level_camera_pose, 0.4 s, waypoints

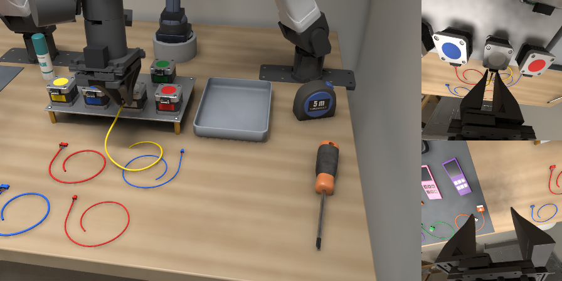R -444 348 555, 3 100 2, 98 -2 -20, 75. L -150 390 599, -2 99 -17, 98 -1 -18, 16. Camera 463, -1 63 78, 100 1 0
R389587389503600502598498480075 L462598400498599483598499482016

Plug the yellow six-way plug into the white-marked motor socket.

L461587397497598481599500483075
